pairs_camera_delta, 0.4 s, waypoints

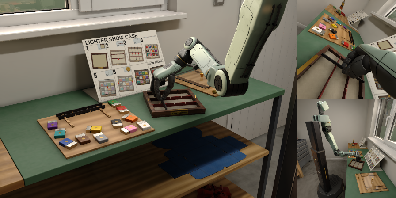R 60 -11 1499, -10 91 40, -98 -1 -21, 0, tips 19 48 149, 31 65 149, 8 65 150, -14 51 67. Base. Camera 629, 1 -92 -40

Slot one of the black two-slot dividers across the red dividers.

position x=+1 y=+2 z=+0 thumb thumb_x=+1 thumb_y=+13 thumb_z=-5 index index_x=-1 index_y=-6 index_z=-2 middle middle_x=+0 middle_y=-6 middle_z=-3 ring ring_x=+0 ring_y=+0 ring_z=+0 | base forward=+0 left=+0 turn_left=+0.0
